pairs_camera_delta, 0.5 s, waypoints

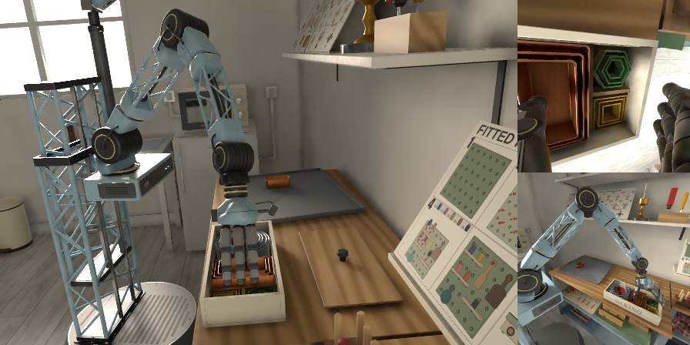R -42 238 965, 8 99 -9, 2 -9 -100, 152, tips 0 -93 176, 30 90 178, 0 90 178, -30 90 178. Camera 604, -6 -95 -30

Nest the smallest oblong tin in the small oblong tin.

position x=-3 y=-46 z=-18 rotation rx=+0.1 ry=+0.0 rz=+0.1 thumb thumb_x=+0 thumb_y=+0 thumb_z=-1 index index_x=+0 index_y=-1 index_z=+0 middle middle_x=+0 middle_y=-1 middle_z=+0 ring ring_x=+0 ring_y=+0 ring_z=+0
